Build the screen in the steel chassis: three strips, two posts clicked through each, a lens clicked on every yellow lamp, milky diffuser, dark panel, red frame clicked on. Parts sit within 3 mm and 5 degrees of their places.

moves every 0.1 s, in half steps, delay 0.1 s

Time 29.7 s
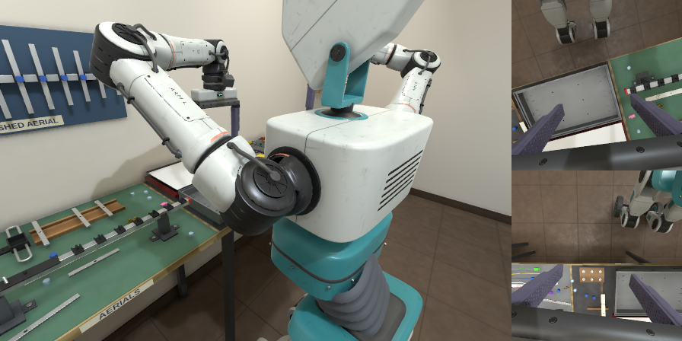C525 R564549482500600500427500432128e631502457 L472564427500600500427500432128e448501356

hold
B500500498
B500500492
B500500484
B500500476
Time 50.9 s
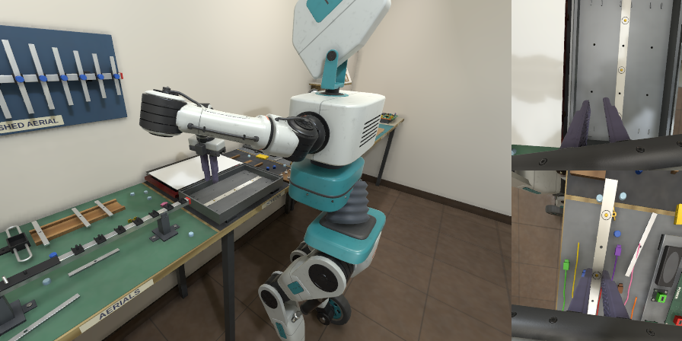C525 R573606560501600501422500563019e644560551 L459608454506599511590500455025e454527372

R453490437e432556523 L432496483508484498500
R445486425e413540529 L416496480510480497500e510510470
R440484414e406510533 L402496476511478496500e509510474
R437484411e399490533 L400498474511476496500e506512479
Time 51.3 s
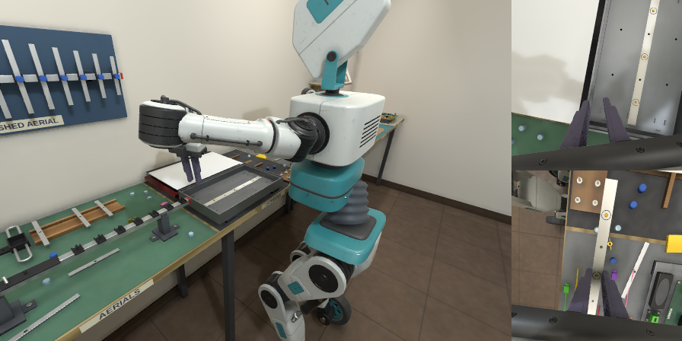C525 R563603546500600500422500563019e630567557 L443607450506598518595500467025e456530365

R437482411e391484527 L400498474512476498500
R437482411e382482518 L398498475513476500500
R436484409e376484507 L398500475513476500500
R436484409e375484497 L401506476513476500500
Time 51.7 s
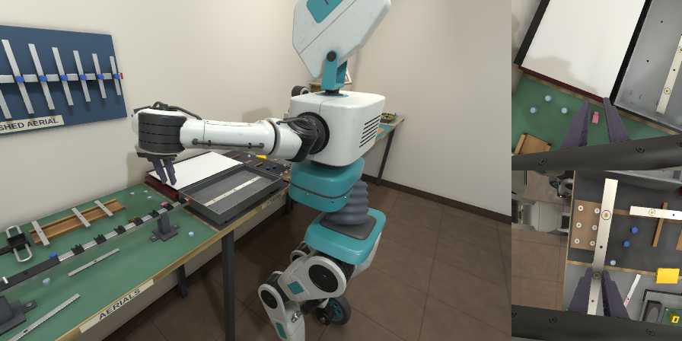C525 R549600526500600501422500563019e605564563 L420606444505596529599500485025e457533362

R437484411e373484481 L414512480511480501500
R437484411e375486469 L439522485509486501500
R437484411e383482461 L464524492505490503500
R439482410e395458457 L486514496
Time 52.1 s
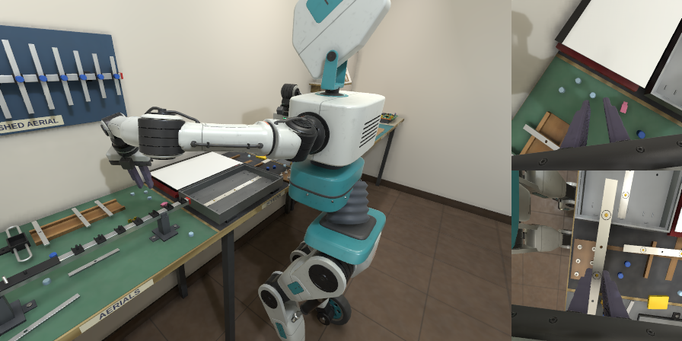C525 R535596507501600501422500563019e577561560 L402609440501593537600500500025e456536364

R439482410e410430459
R439484410e421414455
R437484411e432408450
R437482411e436408436
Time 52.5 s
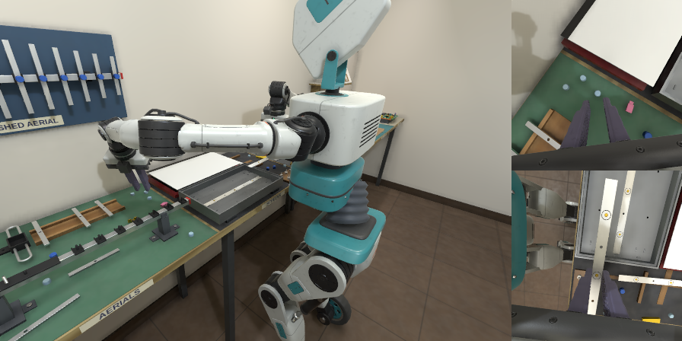C525 R522593487501600501422500563019e555547550 L400611440499593538600500502025e456536364

R437482411e443422430
R436482409e442452420
R437486411
R437492413
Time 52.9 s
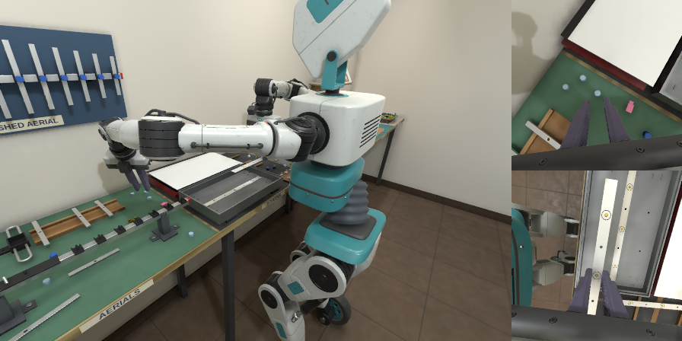C525 R506589465501600501423500563019e537530528 L401611440499593537600500502025e456536364

R446516427
R464560451
R479594473
R490608488
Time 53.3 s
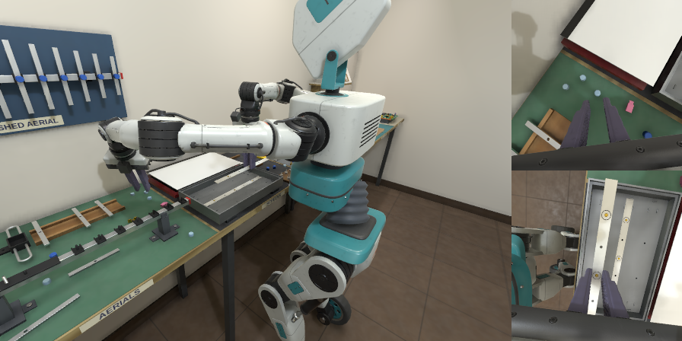C525 R496597451501600501422500563019e531535517 L401611440499593537600500502025e456536364

R496600495e497560503
R499580498e499556503 Le500502500
R498554501
R498524501
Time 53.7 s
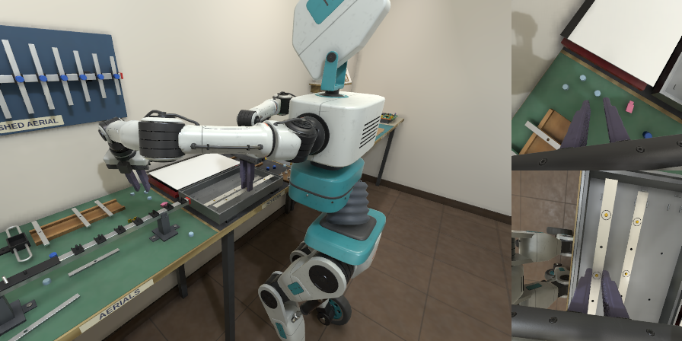C525 R496615450500600500422500563019e530545517 L400611440499593537600500502025e456537364

hold
hold
hold
hold
R502504499
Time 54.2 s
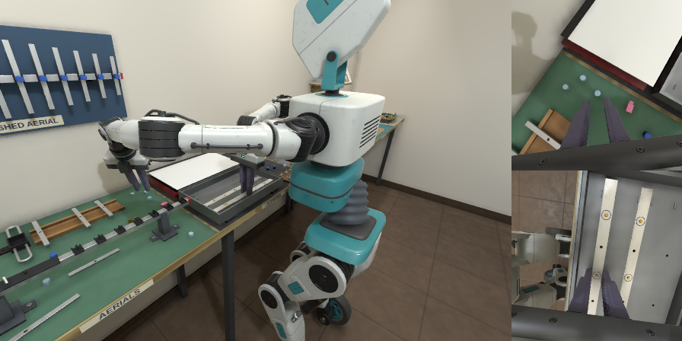C525 R495618450500600500422500563019e530546517 L401611440499593537600500502025e456537364

R502510499
R502512499
R502508499
R500506500
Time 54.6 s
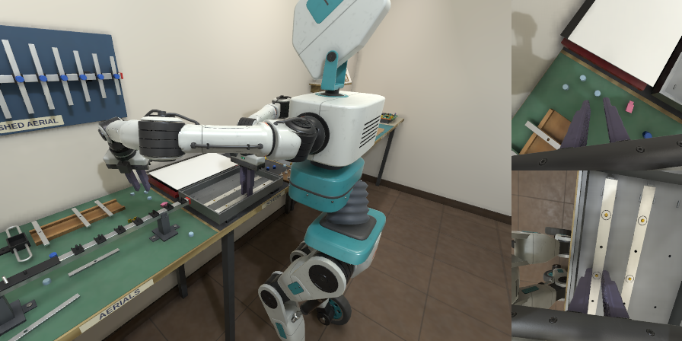C525 R496620450500600500422500563019e530547517 L401611440499593537600500502025e456537364

R499506498
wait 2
R499504498
R499504496498498501500
hold
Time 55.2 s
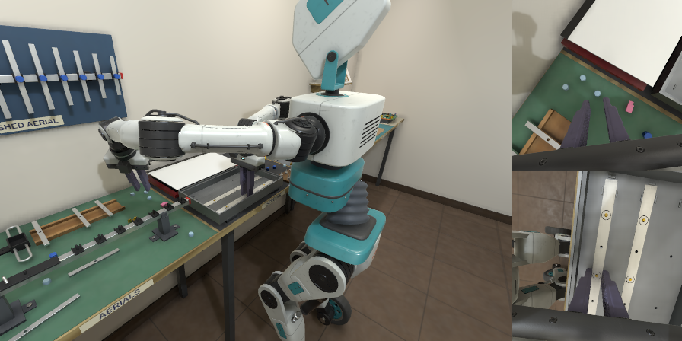C525 R496621450500600501422500563019e530547516 L401611440499593537600500502025e456537364

hold
R499502498
hold
hold
R500500500500500500500
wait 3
R500500500500500500510
R500500500500500500507
hold
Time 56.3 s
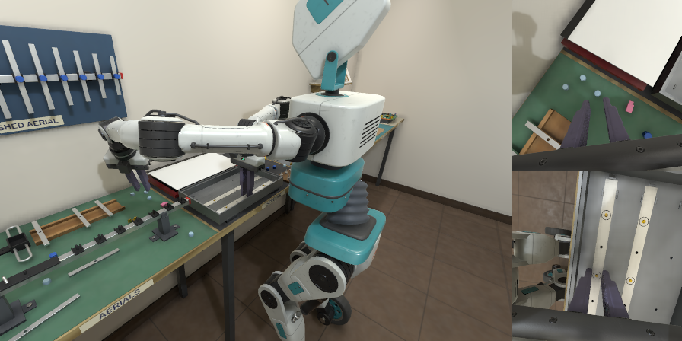C525 R495621449500600500422500563019e530548516 L401611440499593537600500502025e456537364

hold
hold
hold
hold
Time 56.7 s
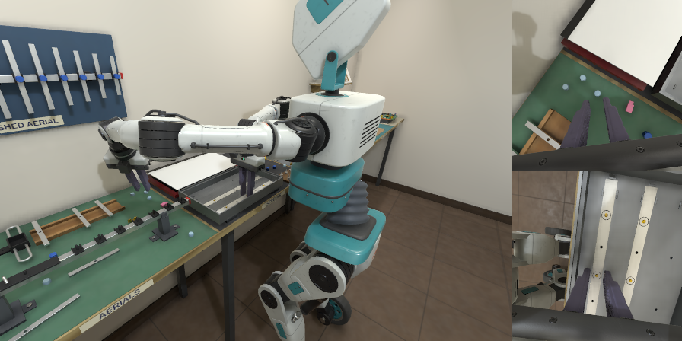C525 R495621449500600500422500563026e530548516 L401611440499593537600500502025e456537364

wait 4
R499500498
hold
R500496500
R500486506500502500500
R498474520500510500500
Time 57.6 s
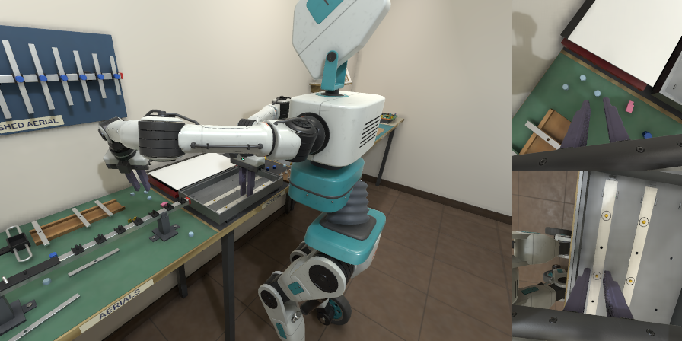C525 R495621449500600500422500563026e530548516 L401611440499593537600500502025e456537364

R494468535500518500500
R491474553500528500500
R489482566500534500500
R488488571500536500500
